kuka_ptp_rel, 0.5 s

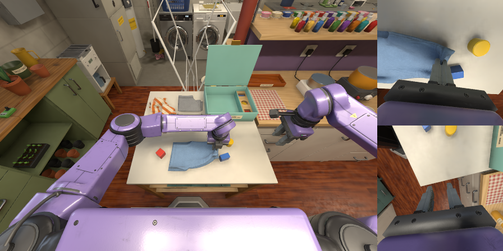R joints 80 93 108 128 55 119 -91, 373 -369 201, 0 0 -100, 100 -7 0, 34. L joints 78 -3 86 82 47 100 51, 404 -136 56, 0 -2 -100, -7 -100 2, 4. Torso joints 806. Base. Head 0 55. Camera 122 -1 651, 57 0 -82, 0 -100 0

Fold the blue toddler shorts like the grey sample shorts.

R: PTP_REL {A1 0.00, A2 0.11, A3 -0.01, A4 -0.05, A5 0.07, A6 -0.07, A7 -0.12}
L: PTP_REL {A1 0.00, A2 5.27, A3 3.75, A4 6.32, A5 -0.43, A6 0.34, A7 0.06}
L: GRIP(0.0)
